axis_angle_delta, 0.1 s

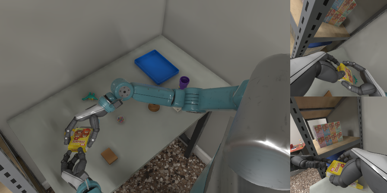R 532 9 156, -25 77 -59, 94 34 4, 55, tips 18 23 124, 22 97 125, 3 88 128. L 510 45 176, 33 -92 -18, -78 -38 50, 12, tips 23 -46 122, 21 -91 126, 4 -55 125. Base. Camera 215 302 940, 22 -57 -79, -90 -43 6

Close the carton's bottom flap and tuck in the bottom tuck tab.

right position: 0.0 0.0 0.0; gripper: 4.0; thumb: -0.1 1.7 -0.5; index: 0.0 0.1 0.0; middle: 0.1 -2.0 -0.3
left position: 0.0 -0.2 -0.1; rotation: -0.41 -0.61 -0.67 0.1; gripper: 1.2; thumb: 0.0 0.1 -0.1; middle: 0.0 0.0 0.0
base: 0.0 0.0 0.0
